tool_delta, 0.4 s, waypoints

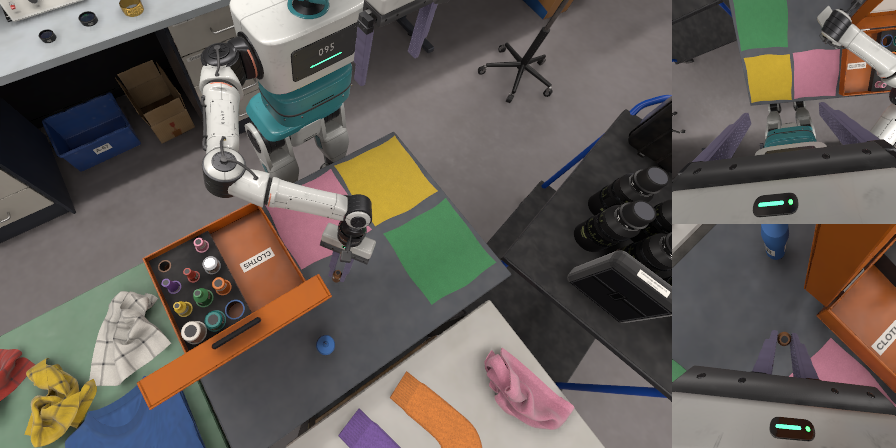R 49 952 246, -13 94 -32, -93 0 38, 24. L 127 510 563, 0 100 0, -81 0 -58, 128. Base. Camera 1849, 4 92 39, 100 -5 0

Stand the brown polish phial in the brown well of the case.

R516502457500500500496 B500500500
